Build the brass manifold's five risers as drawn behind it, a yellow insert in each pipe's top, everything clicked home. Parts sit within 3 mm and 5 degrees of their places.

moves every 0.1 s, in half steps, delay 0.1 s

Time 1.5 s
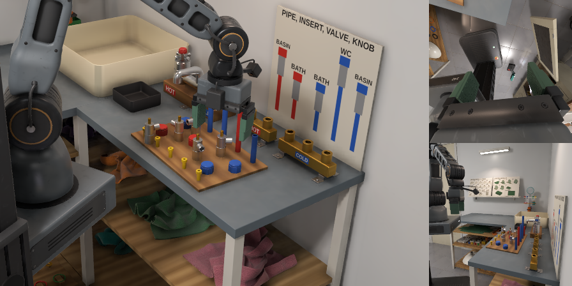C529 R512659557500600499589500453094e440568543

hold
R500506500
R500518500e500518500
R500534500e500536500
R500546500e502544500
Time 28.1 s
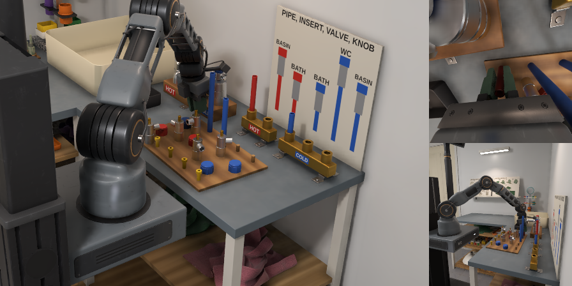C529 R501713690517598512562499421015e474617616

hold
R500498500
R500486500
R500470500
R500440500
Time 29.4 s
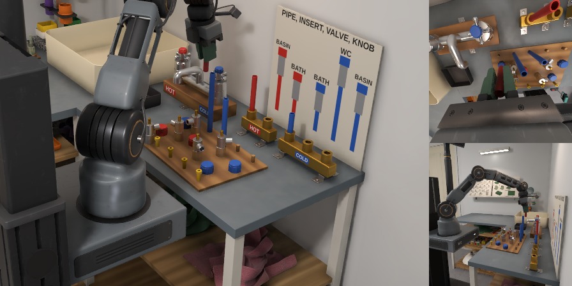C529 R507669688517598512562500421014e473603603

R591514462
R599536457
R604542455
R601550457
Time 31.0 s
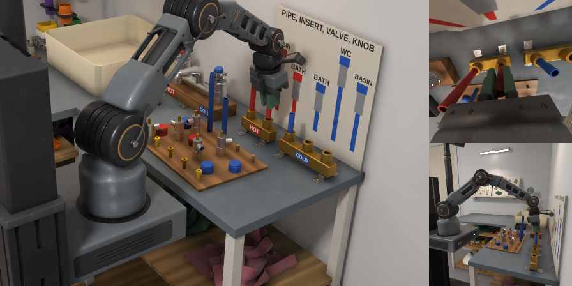C529 R550696669516598513562500421014e495612602

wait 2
R500504500
R502508502
R502512502
R500512500
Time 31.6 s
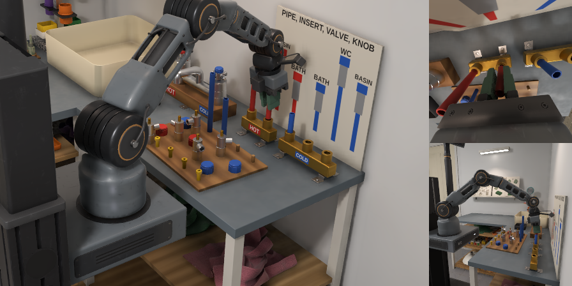C529 R550697670516598513562500421014e495613602

R500516500
R500524500
R500532500
R500542500
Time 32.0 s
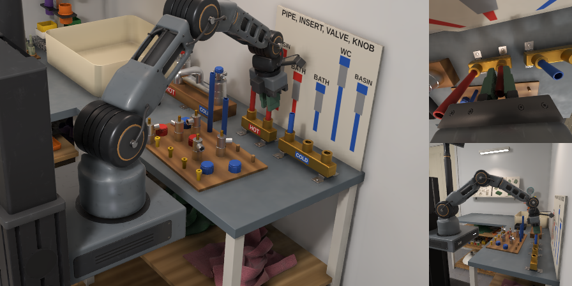C529 R550698669517598514562501421014e495613603

R502534502
R500520500
R502534500
R502544500
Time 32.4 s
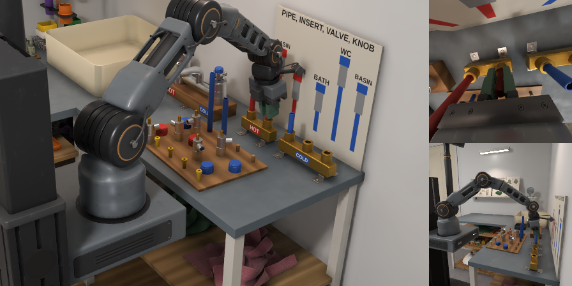C529 R550704670516598513562500421014e496616604

R502522500
R500500500
R500494500
hold
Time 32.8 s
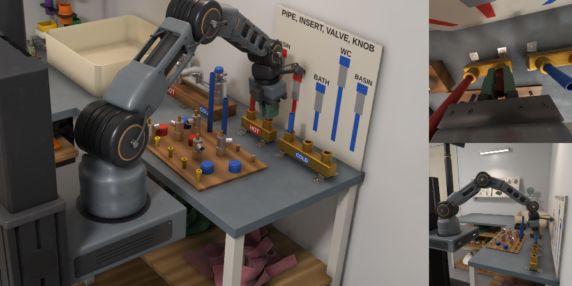C529 R550704670516598512562500421014e496616604

hold
R500494500500500500511
R500496500
hold
hold
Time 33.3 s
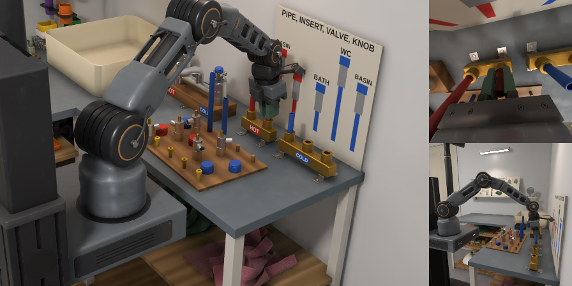C529 R550703670516598513562500421020e496616604

hold
hold
hold
R500496500
R498486500
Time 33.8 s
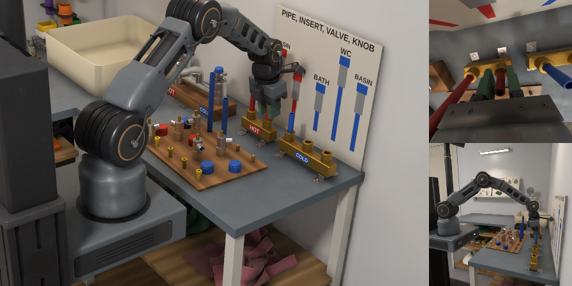C529 R550703670516598513562500421025e496616604

R496470500
R493446495
R485424488
R465416472498496502500
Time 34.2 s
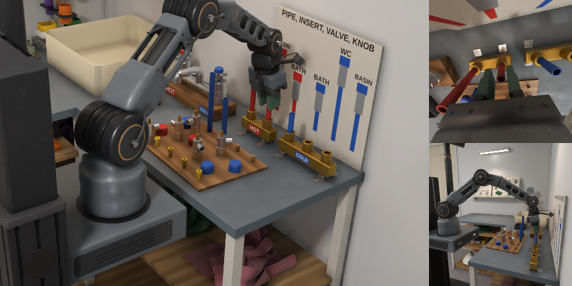C529 R549694669516598513562500421025e494612602

R442420457495492506503
R422434459493488509500
R408452474491482511500
R405466507489480511500
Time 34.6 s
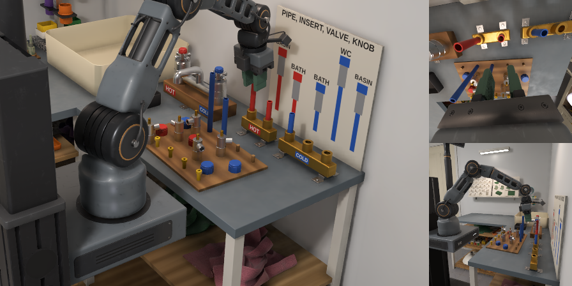C529 R535678661511599510567500426028e485599593

R407474540488480513500
R419484557489482511500
R435492559491486509500
R450500549493490505500
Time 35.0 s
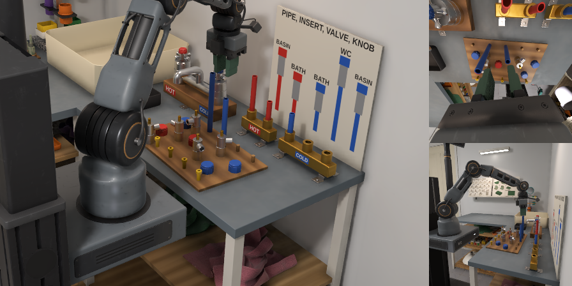C529 R516673669503600503577500436028e479598594

R464506536496494504500
R479510522
R493510509500498502500
R500508502
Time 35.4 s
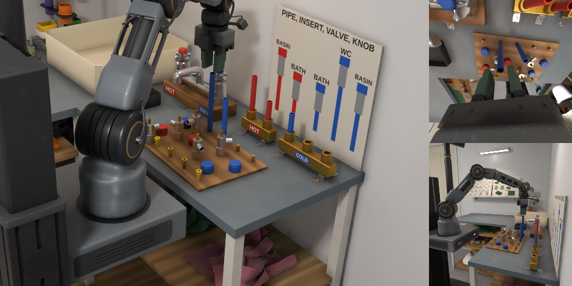C529 R509674676500600500579500439028e477602601

R500506498
hold
hold
hold
hold
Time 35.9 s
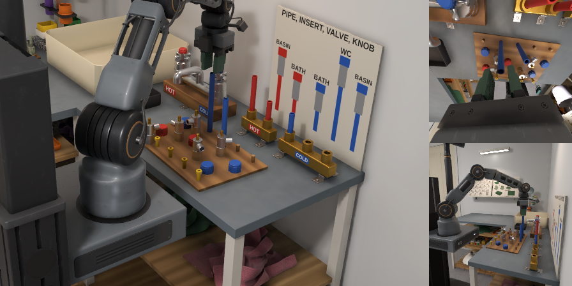C529 R509675676500600500580500440028e477602601

hold
R500516500
R500534500
R500556500
R500568500
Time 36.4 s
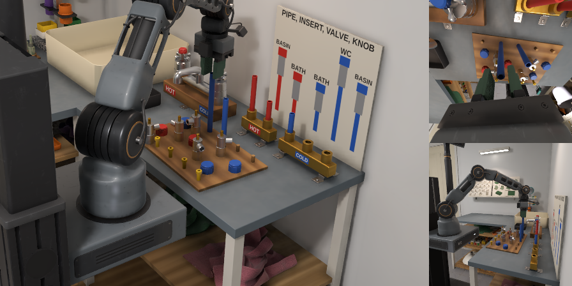C529 R509680676500600500580500440028e478603602

R500560500
R500540500500500500472
R500520500
hold
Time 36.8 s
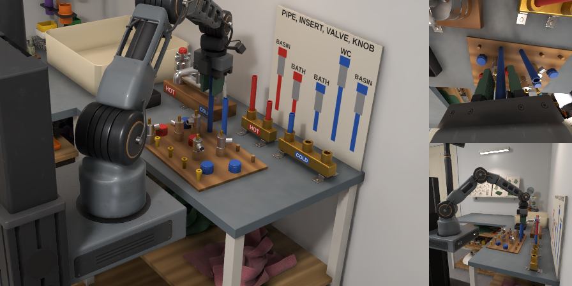C529 R509692676500600500580500440028e479607605

hold
hold
hold
R500496500
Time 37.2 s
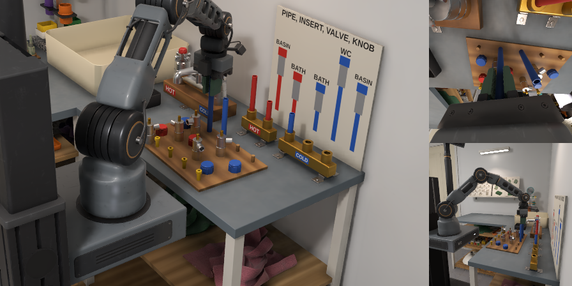C529 R509692676500600500580500440014e479607606

R500484500
R500464500
R502432498500502500500
R506404497500504500500
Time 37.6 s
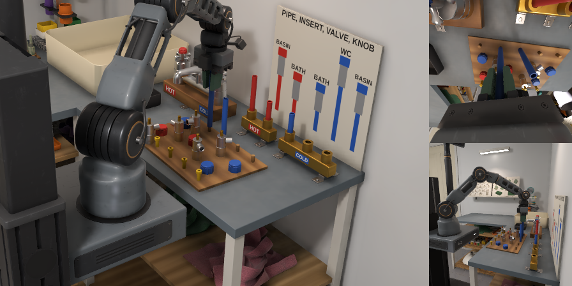C529 R509686676500600500580500440014e479606604

R519386488500506500500
R537384478500508500500
R565406463500508500500
R588434448500510500500
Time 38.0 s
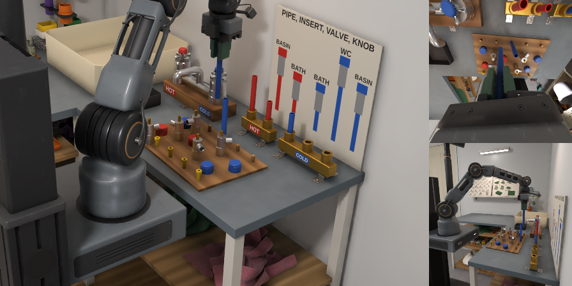C529 R515662672500600500576500435014e478600598

R604468437500512500500
R610494434500512500500
R614508432498510500500
R614510432498510500500
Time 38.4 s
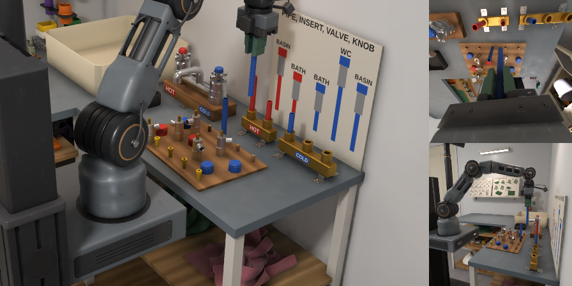C529 R538656659500600500571501429014e486599592

R612512432500510498500
R610518434500510498500
R597536441500510500500
R580554453500508500500
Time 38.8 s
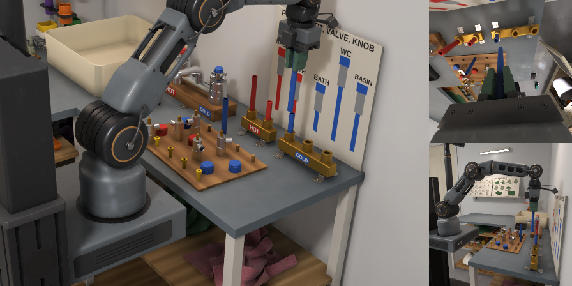C529 R563659644499600500565500424014e497604589

R552560470498506498500
R526558485498504498500
R507542495
R500524500
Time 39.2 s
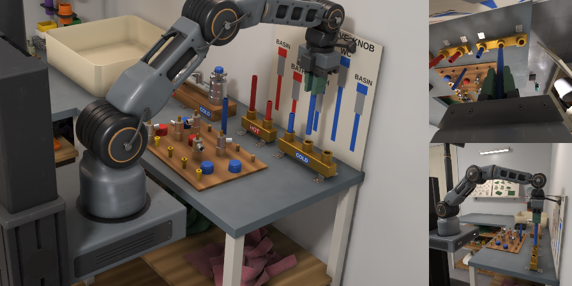C529 R573672638500600499562500421014e505610589

R500512500
R500508500
R500504500
hold
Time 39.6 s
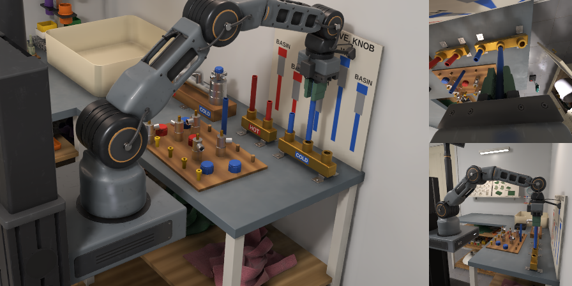C529 R573675638500600499562500421014e506611589

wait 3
R500504500
R502508500
R500510500500502500500
R500510500
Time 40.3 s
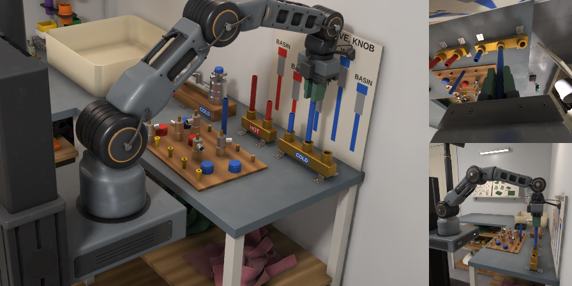C529 R573676638500600500562500421014e506611589

R500514500
R500520500
R500524500
R500522500
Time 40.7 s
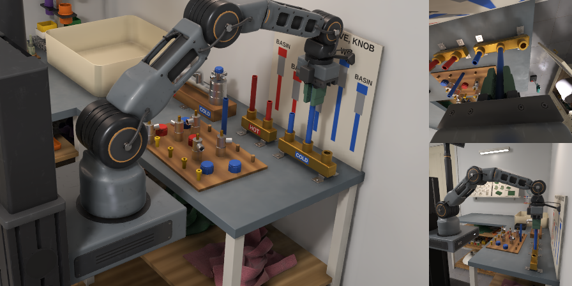C529 R573679638500600499561500421014e506612589

R500520500
R500522500
R500530500
R500542500
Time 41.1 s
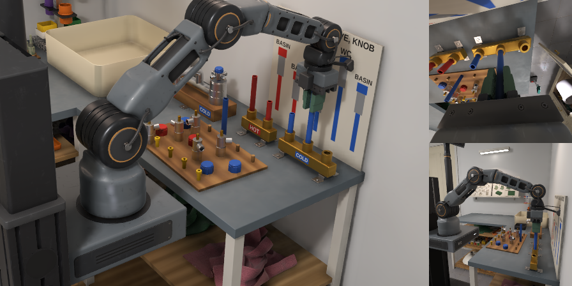C529 R573683638500600500561500421014e507613590

R500522500
R500496500
R500490500
hold
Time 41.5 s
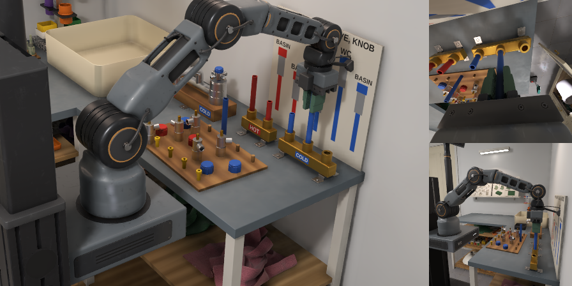C529 R573683638500600499561499421014e507613590

hold
hold
R498492500502500500511
hold
hold
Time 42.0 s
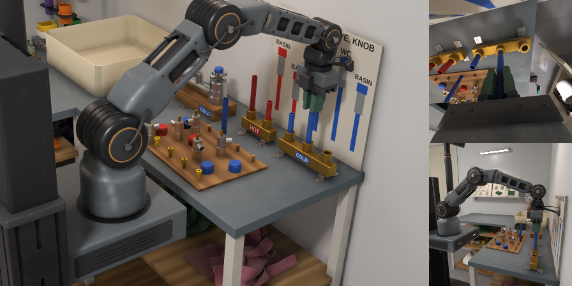C529 R573683638500600500561500421014e507612590

hold
R500500498
hold
hold
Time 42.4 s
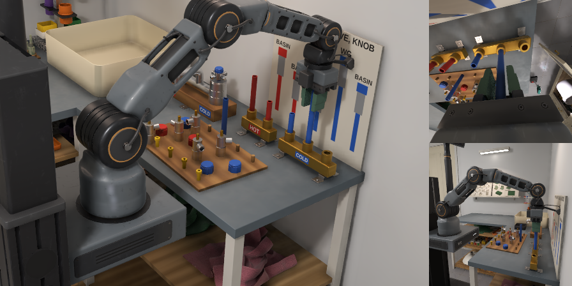C529 R573682638500600500561500421025e507612589

R498496500
R500484500
R498468500
R494442495
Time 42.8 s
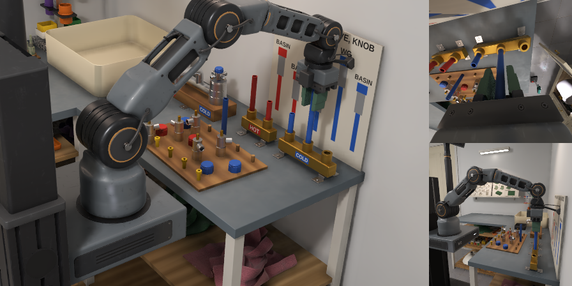C529 R573679638500600500561500421025e506611589

R487420490
R470416477
R452432464500498500503
R432464460500494500500
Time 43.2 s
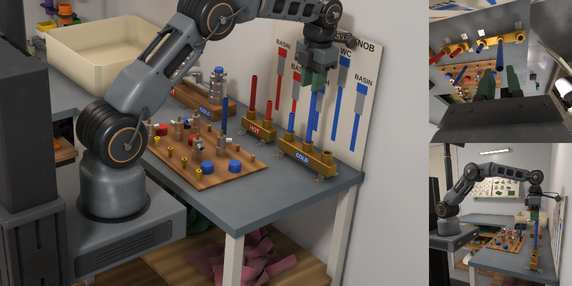C529 R569665635500600500561500421025e502605586

R417496468498492500500
R407522500498490502500
R407538536500488502500
R414548565500486500500
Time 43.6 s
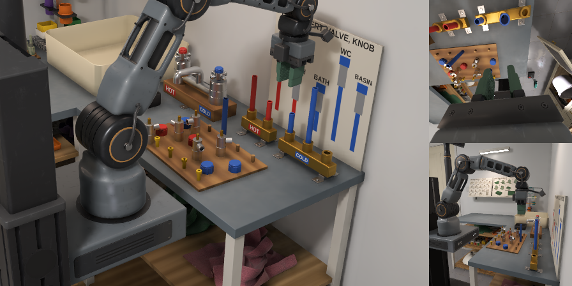C529 R552663630500600500566500425028e488593578

R421550578500484500500
R424552582500486502500
R426550582500486502500
R433548575500488500500
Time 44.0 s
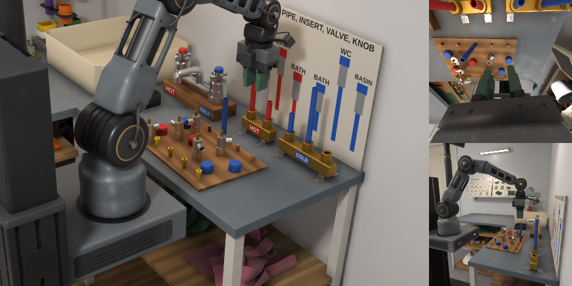C529 R534673646500600500574500432028e483594585

R442544564502490500500
R458538548502492500500
R470532535
R484524520500498502500
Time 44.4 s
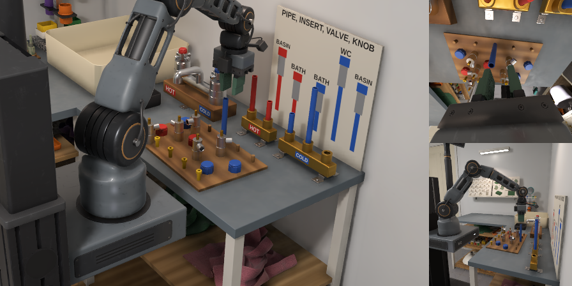C529 R520684661501600500579499439028e481599595

R493516507
R500510500
R500506500
hold
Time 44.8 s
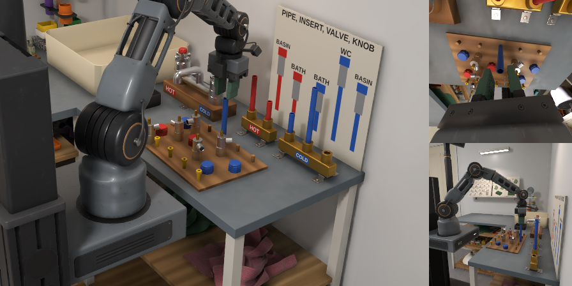C529 R519687663500600500579500439028e482600597

hold
hold
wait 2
R500514500
R500532498
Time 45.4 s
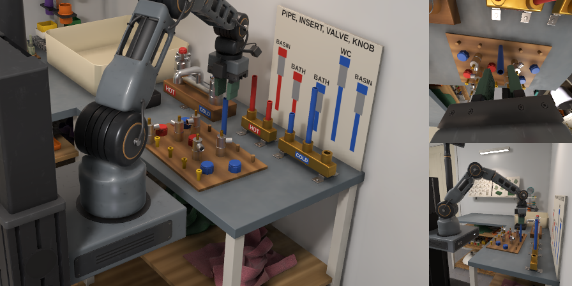C529 R519688663500600500579500439028e482601597

R498556498
R498570500
R500560500
R500540500500500498472
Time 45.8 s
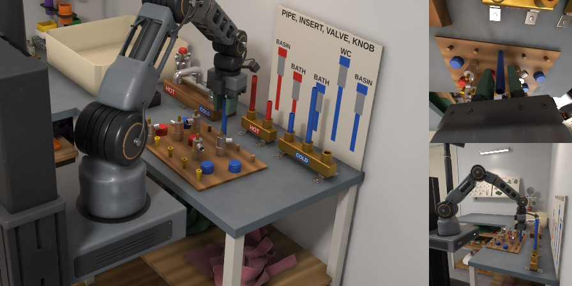C529 R518701663499600499579500439028e484604600

R500518498
R500506500
R500500500
hold
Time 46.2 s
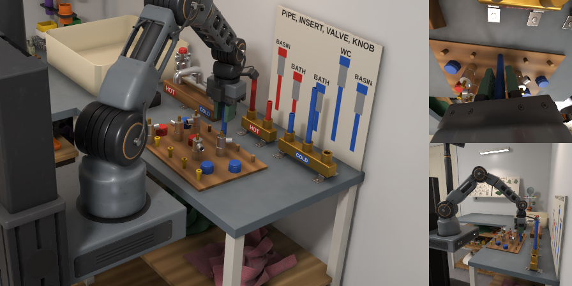C529 R519704662500600500580500439017e485606602

hold
R500496500
R500484500
R502466498
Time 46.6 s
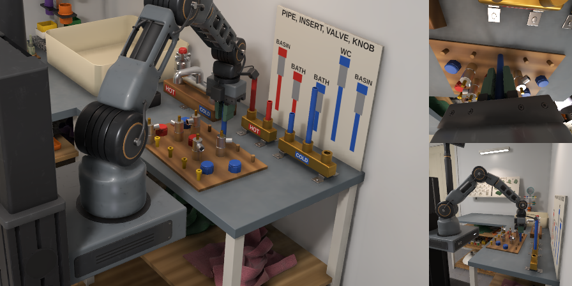C529 R518704662500600500580500439014e484606602

R507442493
R516424484500502500500
R539426456500506502500
R565442427500508502500
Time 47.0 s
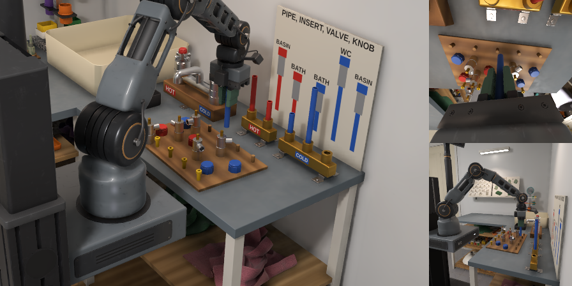C529 R521690660500600500579500438014e483601597

R579464408500510500500
R583480403500510498500
R585486403498510500500
R588488401498512500500
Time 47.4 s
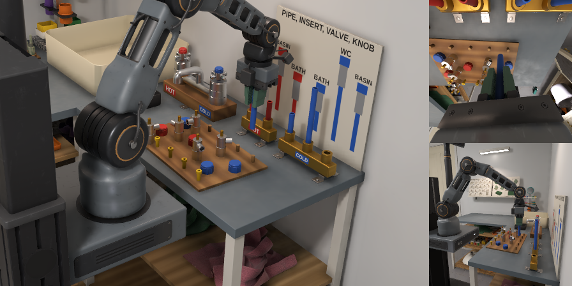C529 R538683639500600501574501433014e486596586

R589490405500512498500
R593490410500512498500
R600492431498510500500
R607494458498510500500
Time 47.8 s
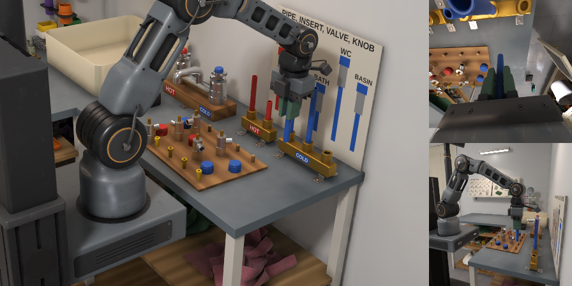C529 R558680619500600501567501426014e493595578

R600500501498508500500
R587508536500508498500
R563524545500506498500
R542534535500504498500
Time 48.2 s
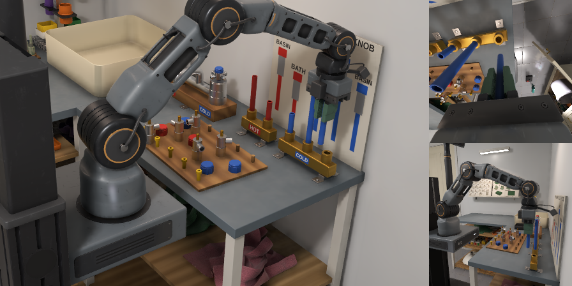C529 R579681621500600500562500422014e506606580

R522530521
R509522509
R502514502
R500508500
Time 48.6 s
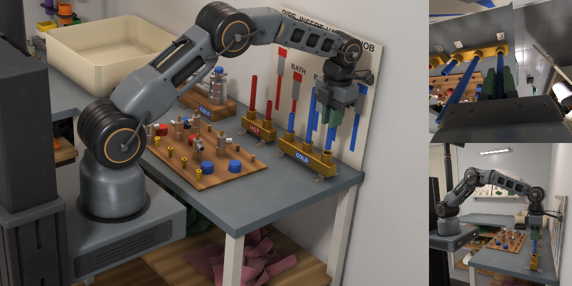C529 R583686624500600500562500421014e512614584

hold
hold
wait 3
R500504500
R500508500
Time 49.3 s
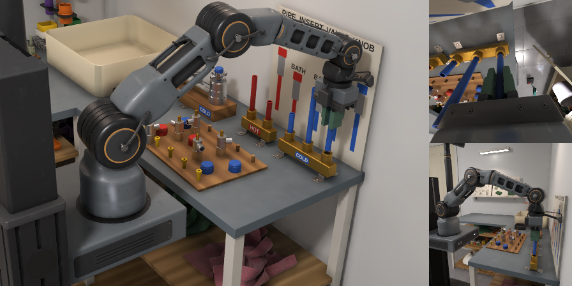C529 R583687624500600500562500421014e512615584

R500512500
R500512500
R500516500
R500520500
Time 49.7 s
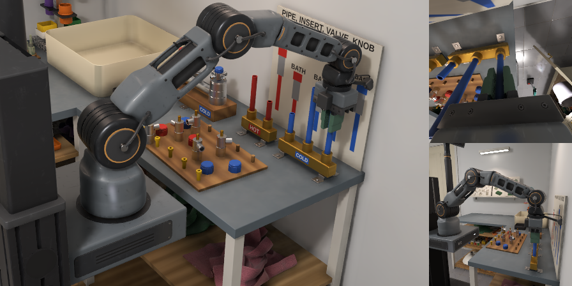C529 R583690624500600500562500421014e513615585

R500522500
R500520500
R500520500
R500522500
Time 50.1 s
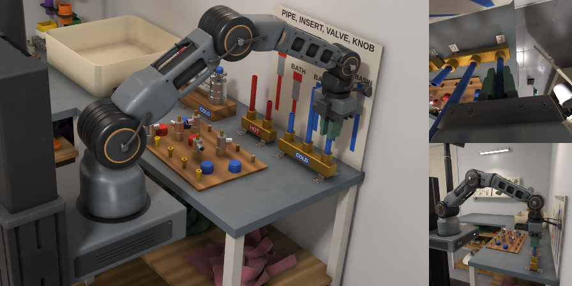C529 R583694624500600500562500421014e514617585

R500532500
R500544500
R500522500
R500498500
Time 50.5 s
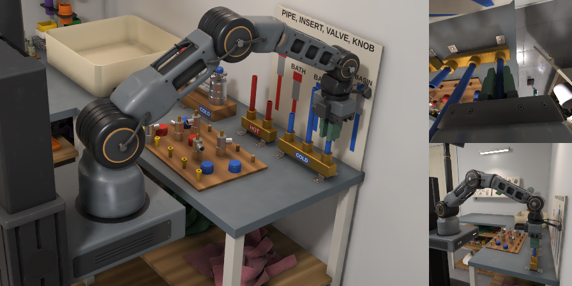C529 R583695624501600500562500421014e514618586

R500492500
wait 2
R500492500500500500511
R500494500
hold
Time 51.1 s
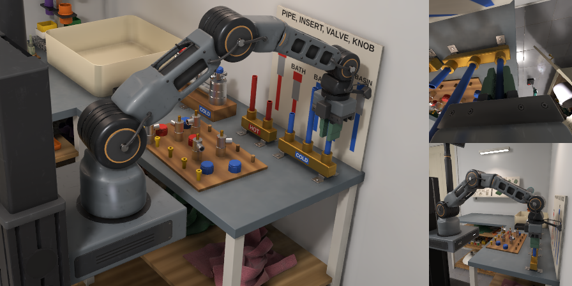C529 R583695625500600499562499421014e514617585

hold
hold
hold
hold
R498496500
